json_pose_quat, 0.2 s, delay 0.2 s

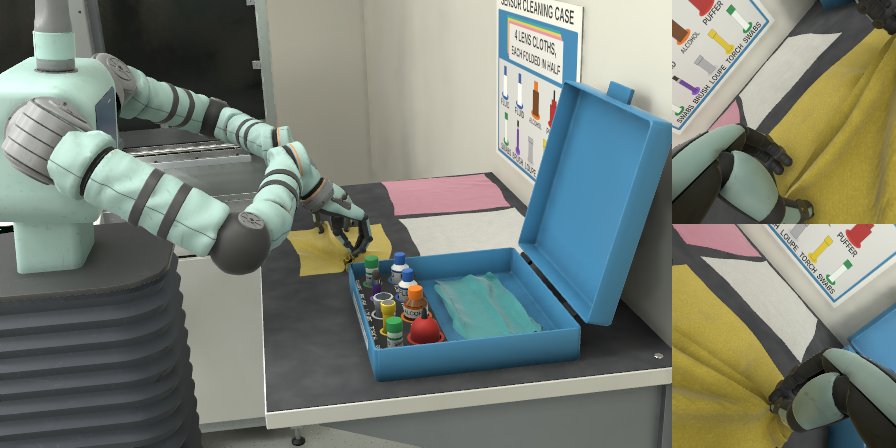R 505 -9 31, 3 0 -100, 100 -2 3, 0, tips 13 40 102, 18 45 104, 5 46 104. L 488 172 13, 1 0 -100, -100 2 -1, 39, tips 12 -14 105, 18 -65 105, 3 -65 105. Base. Camera 371 -1396 591, 7 94 -34, 99 -10 -7
{"right": {"position": [0.505, -0.009, 0.031], "rotation": [0.009, 0.716, 0.698, 0.009], "gripper": 0.000, "thumb": [0.013, 0.040, 0.102], "index": [0.018, 0.045, 0.104], "middle": [0.005, 0.046, 0.104]}, "left": {"position": [0.488, 0.172, 0.013], "rotation": [0.003, -0.701, 0.713, -0.002], "gripper": 0.039, "thumb": [0.012, -0.014, 0.105], "index": [0.018, -0.065, 0.105], "middle": [0.003, -0.065, 0.105]}, "base": [0.000, 0.000, 0.000]}

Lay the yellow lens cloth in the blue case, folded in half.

{"right": {"thumb": [0.017, 0.065, 0.086], "index": [0.016, 0.027, 0.094], "middle": [0.004, 0.036, 0.099]}, "left": {"position": [0.484, 0.172, 0.011], "rotation": [0.002, -0.701, 0.713, -0.002], "gripper": 0.000, "thumb": [0.016, -0.047, 0.095], "index": [0.017, -0.044, 0.100], "middle": [0.003, -0.053, 0.102]}}
